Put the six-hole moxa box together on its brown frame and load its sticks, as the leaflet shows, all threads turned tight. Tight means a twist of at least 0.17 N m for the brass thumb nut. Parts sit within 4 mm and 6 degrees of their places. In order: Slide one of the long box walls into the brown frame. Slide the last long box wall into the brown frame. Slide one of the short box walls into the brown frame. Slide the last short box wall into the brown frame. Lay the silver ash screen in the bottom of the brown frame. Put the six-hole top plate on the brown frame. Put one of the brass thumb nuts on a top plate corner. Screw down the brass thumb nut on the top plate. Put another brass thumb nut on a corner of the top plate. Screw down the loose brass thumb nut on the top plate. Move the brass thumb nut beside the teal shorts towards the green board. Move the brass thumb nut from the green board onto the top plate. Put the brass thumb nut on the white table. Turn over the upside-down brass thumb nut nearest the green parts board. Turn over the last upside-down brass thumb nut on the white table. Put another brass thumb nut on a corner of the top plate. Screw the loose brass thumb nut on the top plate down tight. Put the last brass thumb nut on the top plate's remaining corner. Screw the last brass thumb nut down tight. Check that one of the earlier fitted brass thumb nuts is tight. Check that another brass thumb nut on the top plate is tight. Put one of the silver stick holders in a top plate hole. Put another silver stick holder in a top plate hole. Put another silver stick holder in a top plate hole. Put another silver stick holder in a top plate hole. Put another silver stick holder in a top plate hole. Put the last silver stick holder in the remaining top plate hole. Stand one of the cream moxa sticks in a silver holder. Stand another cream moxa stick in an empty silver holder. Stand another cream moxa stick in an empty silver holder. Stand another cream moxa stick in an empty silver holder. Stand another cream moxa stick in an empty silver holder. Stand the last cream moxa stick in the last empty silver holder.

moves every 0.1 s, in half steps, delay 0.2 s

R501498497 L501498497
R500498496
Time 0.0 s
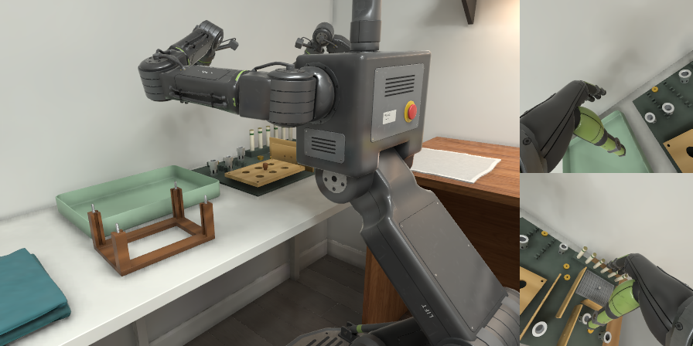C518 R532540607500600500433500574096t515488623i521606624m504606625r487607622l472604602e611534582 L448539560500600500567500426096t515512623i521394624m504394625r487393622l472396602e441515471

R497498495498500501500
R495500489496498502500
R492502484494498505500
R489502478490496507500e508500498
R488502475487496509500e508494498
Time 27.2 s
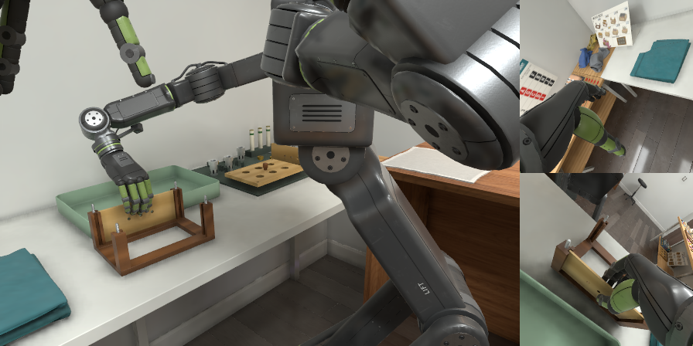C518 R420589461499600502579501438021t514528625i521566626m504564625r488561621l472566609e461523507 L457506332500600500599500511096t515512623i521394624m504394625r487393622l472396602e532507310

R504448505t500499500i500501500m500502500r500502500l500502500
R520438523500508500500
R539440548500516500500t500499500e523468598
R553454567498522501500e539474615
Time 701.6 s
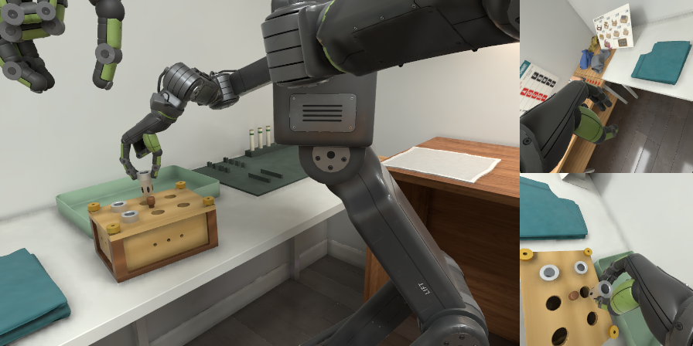C518 R429565450499600498401500513027t514526624i524567626m506568625r490543556l478542551e469530525 L456505332498600500599502511034t515478625i524429625m506429625r490460566l479461559e548489317

hold
hold
hold
hold
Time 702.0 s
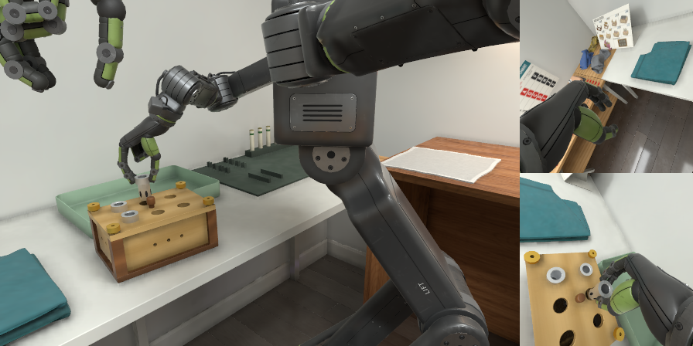C518 R429566449499600498401499513027t514526624i524567626m506568625r490543555l478542551e468531522 L456505333498600500599502511034t515478625i524429625m506429625r490460566l479461559e548489317

R503498501
R504498503
hold
hold
hold
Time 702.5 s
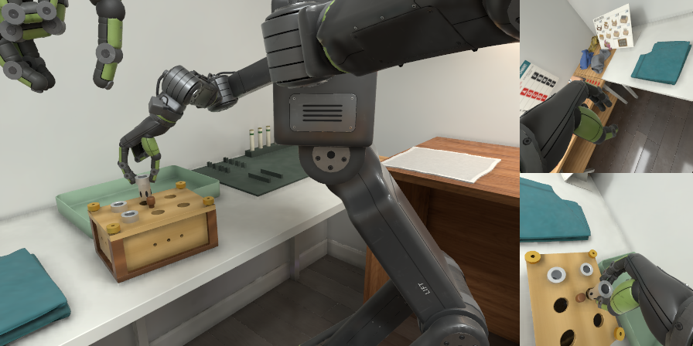C518 R429566448499600498401499512027t514526624i524567626m506568625r490543555l478542551e468531522 L456505333498600500599502511034t515478625i524429625m506429625r490460566l479461559e548489317

R503502501499500503500
R503506501495500504500
R503508501
R501510502
R499512503
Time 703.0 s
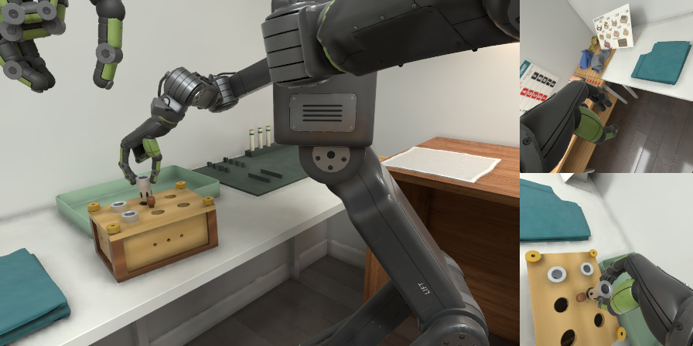C518 R430567448498600497401498513027t514526624i524567626m506568625r490543555l478542551e469532522 L456505333498600500599502511034t515478625i524429625m506429625r490460566l479461559e548489317

R499514503
R501508502
hold
hold
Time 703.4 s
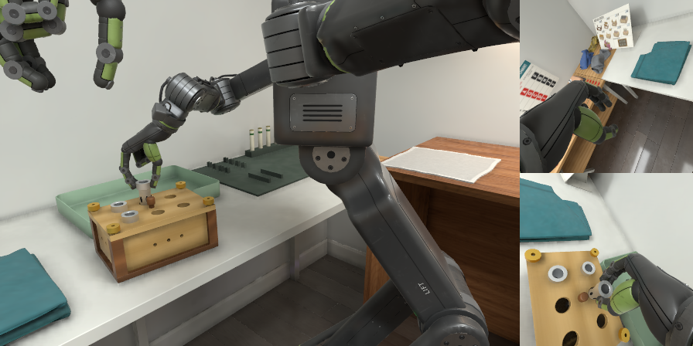C518 R429570448497600496401498513027t514526624i524567626m506568625r490543555l478542551e470533523 L456505333498600500599502511034t515478625i524429625m506429625r490460566l479461559e548489317

R504518503
R503538501e506512499
R501540502
R501530502
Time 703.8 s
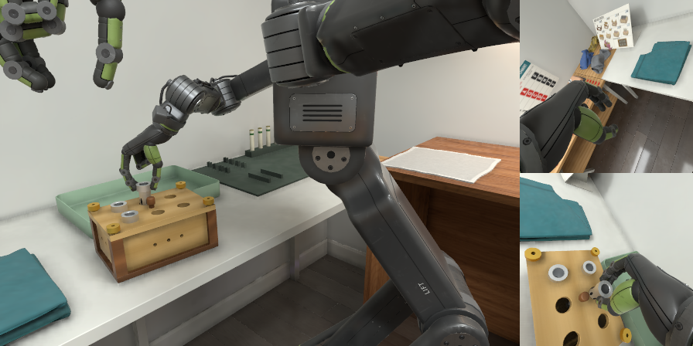C518 R430572448497600496401498513027t514526624i524567626m506568625r490543555l478542551e470534523 L456505333498600500599502511034t515478625i524429625m506429625r490460566l479461559e548489317

R504516503
hold
Rt502513497i499492498
hold
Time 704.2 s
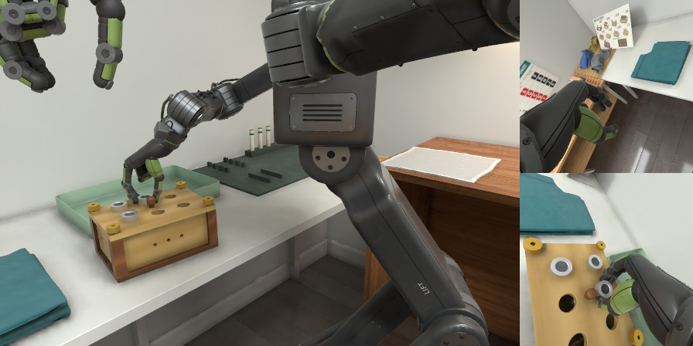C518 R429578448497600496401498513027t514526624i524567626m506568625r490543555l478542551e471537523 L456505333498600500599502511034t515478625i524429625m506429625r490460566l479461559e548489317

Rt502510498i499494498m500495498
R503500501t500503499i500498499m500498499
R503498501t500499500i500501500m500501500
Rt500496500i500503500m500503500
Rt500495500i500505500m500505500
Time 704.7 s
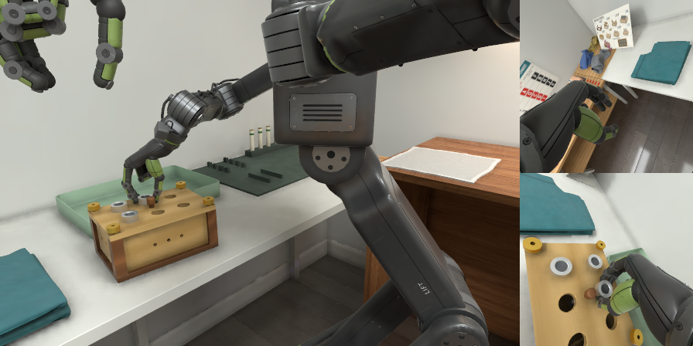C518 R430578448497600496401498513027t514526624i524567626m506569625r490543555l478542551e471537523 L456505333498600500599502511034t515478625i524429625m506429625r490460566l479461559e548489317

R501498502t500491500i499509500m500508500r500499504l501498502
Rt501492500i500506500m500504500l500499503
Rt501496500r500498507l501498506
Rt501500500r500499503l500499504
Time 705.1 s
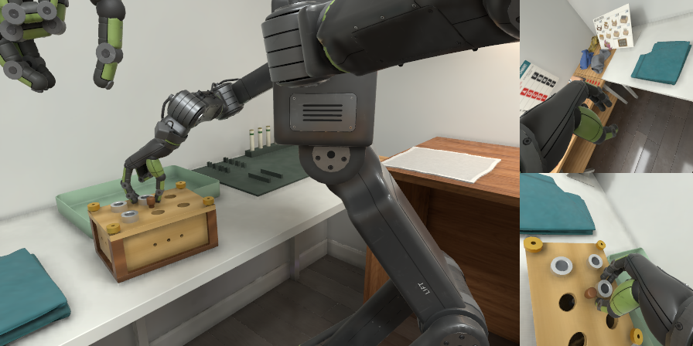C518 R430578448497600496401498513042t514518624i524575626m506576625r490542558l478541552e471537523 L456505333498600500599502511034t515478625i524429625m506429625r490460566l479461559e548489317

Rt500502500i500499500r500500502
R499498503r500500502l500500502
hold
Rr500500502
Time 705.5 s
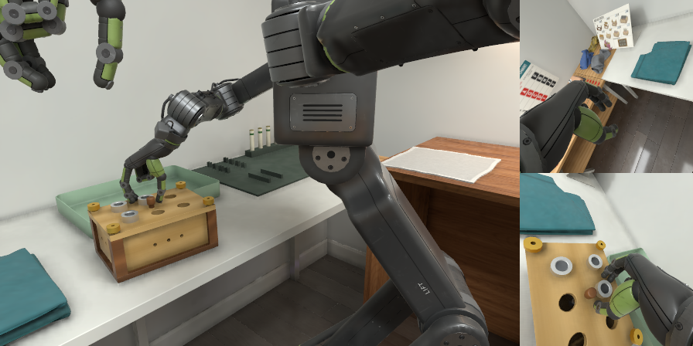C518 R430578448497600496401498513044t515517624i524576626m506576625r490541562l478540557e471537523 L456505333498600500599502511034t515478625i524429625m506429625r490460566l479461559e548489317

R501498502r500500502l500500501
hold
R503488510t500499500i500502500m500501500l501500501
R505470524
R509466549500498500500
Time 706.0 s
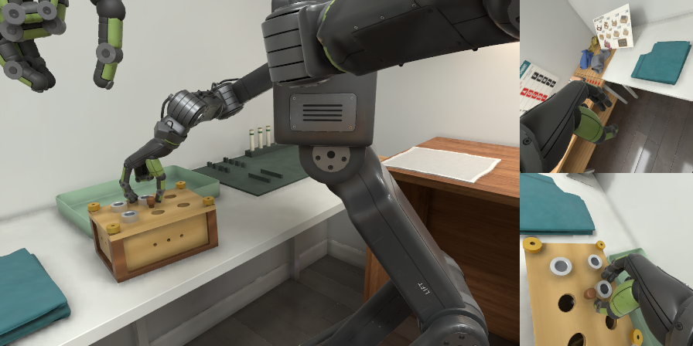C518 R429578448497600496401498513043t515518624i524576626m506576625r490541565l478539559e471536523 L456505333498600500599502511034t515478625i524429625m506429625r490460566l479461559e548489317

R512476583t500499500e532478574
R518488605500496500500e552474597
R521492610
R522496607500496500500
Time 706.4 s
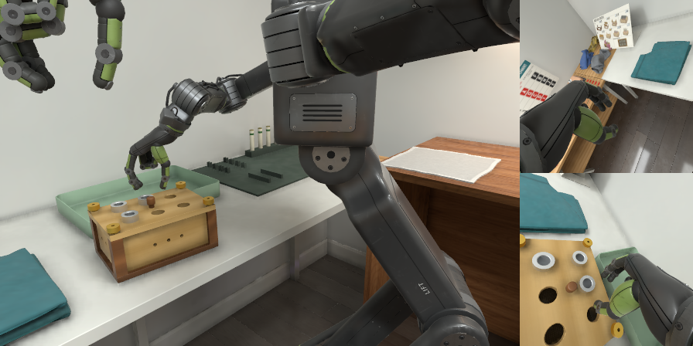C518 R431572459497600497401498512045t515517624i524577626m506577625r490541566l479539559e475533533 L456505333498600500599502511034t515478625i524429625m506429625r490460566l479461559e548489317

R523498607502496499500
R522498605502496499500
R523498607500496500500e598460572
R526500608500496500500e602454563
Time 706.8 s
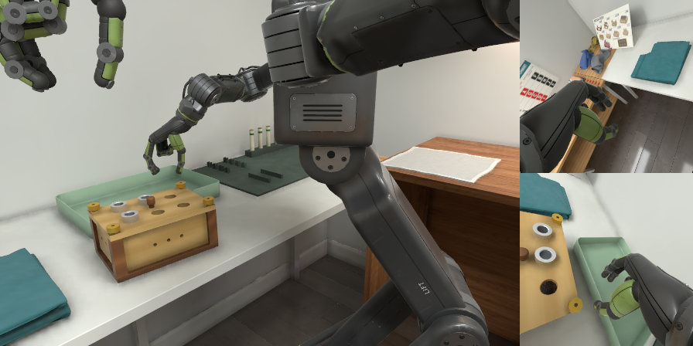C518 R436572483497600497400497509046t515517624i524577626m506577625r490541566l479540559e492528554 L456505333498600500599502511034t515478625i524429625m506429625r490460566l479461559e548489317

R530500606500496500500
R531502605499494498500
R531502605
R532502602500496500500
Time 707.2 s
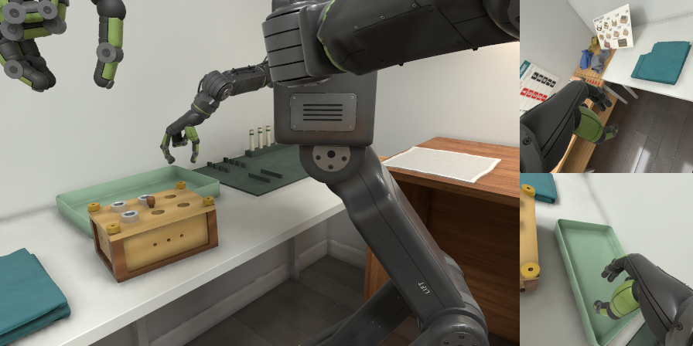C518 R441571506496600497400496505046t515517624i524577626m506577625r490541566l479540559e514519568 L457505333498600500599502511034t515478625i524429625m506429625r490460566l479461559e548489317

R535502603502494499500
R537502602
R540502600500496500500
R544504599500494500500
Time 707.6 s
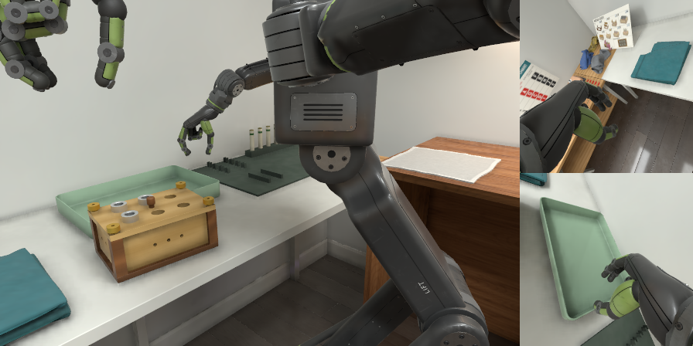C518 R448572529497600498400497501046t515517624i524577626m506577625r490541566l479540559e536509572 L457505333498600500599502511034t515478625i524429625m506429625r490460566l479461559e548489317

R546504598500494500500
R550506598502494499500
R551506595502494499500e549476487
R554506592499494498500
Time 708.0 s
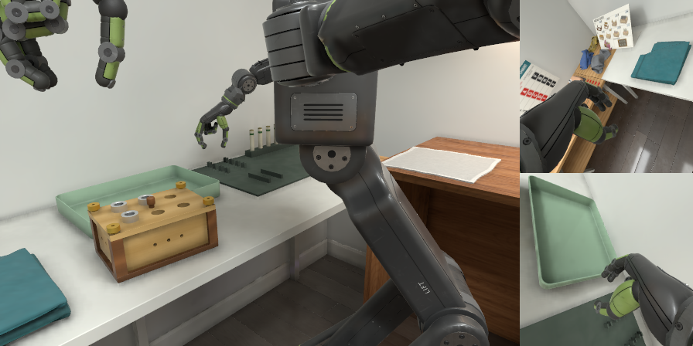C518 R458573551496600498400496498046t515517624i524577626m506577625r490541566l479540559e553500571 L457505333498600500599502511034t515478625i524429625m506429625r490460566l479461559e548489317

R559506589499494498500
R565508586502494499500
R565508582502492499500
R567506578500492500500
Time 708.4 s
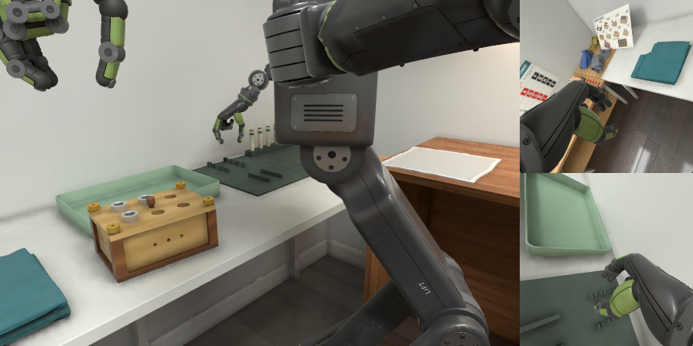C518 R470574572497600499400497494046t515517624i524577626m506577625r490541566l479540559e563495568 L457504333498600500599502511034t515478625i524429625m506429625r490460566l479461559e548489317

R573508576500492500500
R576508569500492500500e528514489
R582508567501492497500
R588510561501494497500
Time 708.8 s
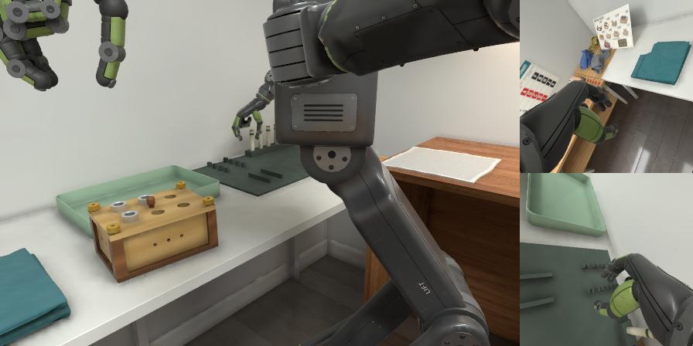C518 R486576591497600500401497489046t515517624i524577626m506577625r490541566l479540559e569495565 L457504333498600500599502511034t515478625i524429625m506429625r490460566l479461559e548489317

R589512554501494497500
R593510548500492500500
R594510541500492500500
R597512535502494499500e520520490
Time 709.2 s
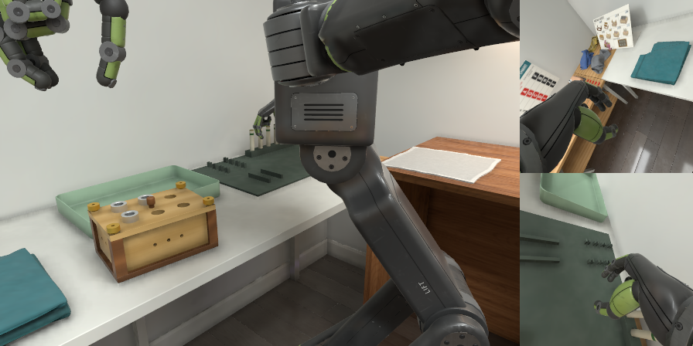C518 R505579605498600500401498485046t515516624i524577626m506577625r490541566l479540559e574497563 L457504333498600500599502511034t515478625i524429625m506429625r490460566l479461559e548489317

R602512530501494497500e524534486 Le497502499
R602514521501492497500e523542484
R601516515501492497500e519538484
R591518509499494498500e514540484
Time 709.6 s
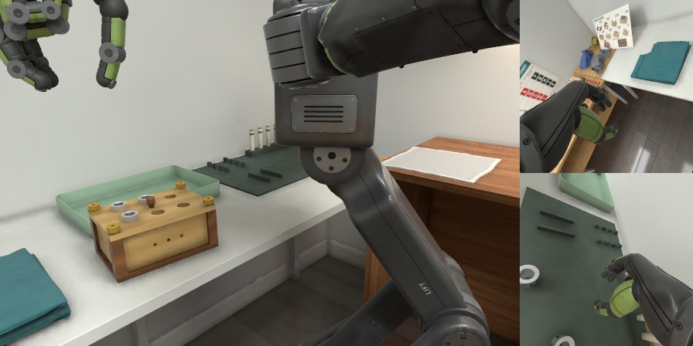C518 R530582614498600501402499479046t515516624i524577626m506577625r490541566l479540559e580505559 L457504333498600500599502511034t515478625i524429625m506429625r490460566l479461559e547489317

R569518504e508538489
R541514502499498498500
R516506501
hold
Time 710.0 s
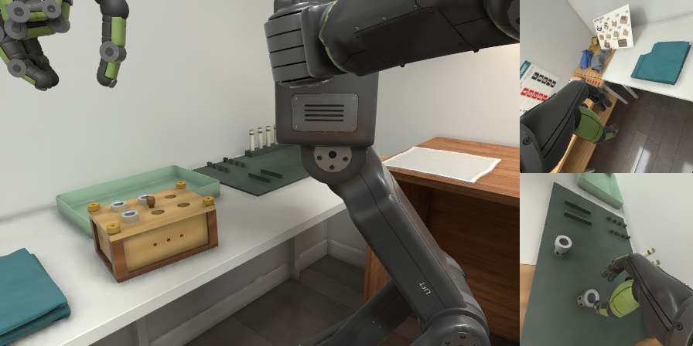C518 R547586616499600501403499475046t515516624i524577626m506577625r490541566l479540559e582511557 L457504333498600500599502511034t515478625i524429625m506429625r490460566l479461559e547489317

hold
hold
hold
R499498498
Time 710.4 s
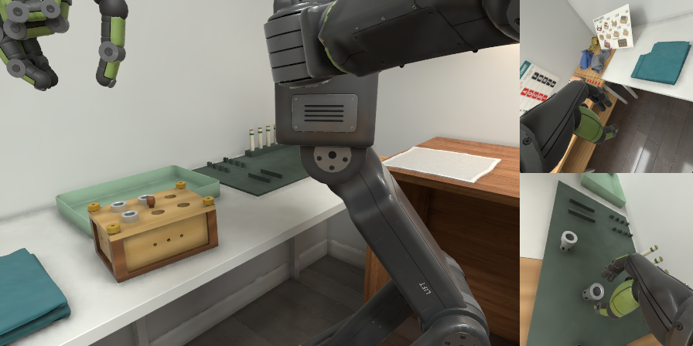C518 R550587616499600501403500474046t515516624i524577626m506577625r490541566l479540559e582512558 L457504333498600500599502511034t515478625i524429625m506429625r490460566l479461559e547489317

R498498496
hold
hold
hold
R498506496
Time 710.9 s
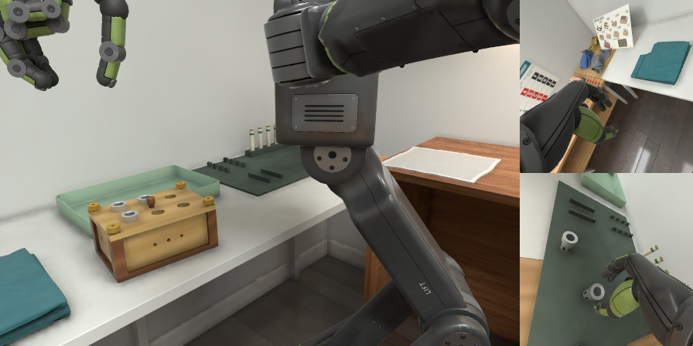C518 R550587616499600501403500474046t515516624i524577626m506577625r490541566l479540559e582512557 L457504333498600500599502511034t515478625i524429625m506429625r490460566l479461559e547489317

R500518496
R501526497e496530495
R497524499e494536496
R497516499
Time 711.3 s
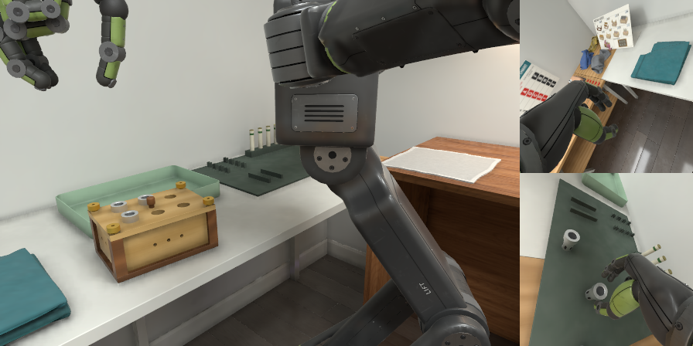C518 R550590615500600501403500474046t515516624i524577626m506577625r490541566l479540559e582513557 L457504333498600500599502511034t515478625i524429625m506429625r490460566l479461559e547489317

hold
hold
Rt500505500i500494500m500495500
hold
Rt500505500i500494500m500495500
